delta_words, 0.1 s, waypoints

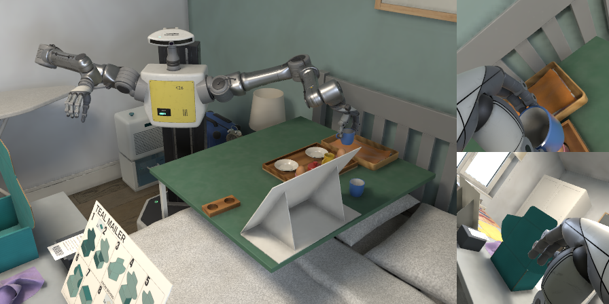R -615 716 1677, -7 81 -58, -10 -58 -81, 69, tips 12 8 134, 25 94 136, 7 93 135, -11 94 131. L 490 806 1686, 1 100 -1, -81 0 -58, 50, tips 13 -14 134, 26 -80 135, 7 -80 136, -11 -46 60. Base. Camera 978, -1 47 88, 100 1 0

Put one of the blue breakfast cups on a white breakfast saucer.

R right 0 tipaway 0t500500500i500500500m500500500r500500500 L left 22 down 1 away 23 ccw 8 tipleft 1 close 15t501488499i499506499m500507498r500500500 B500500500
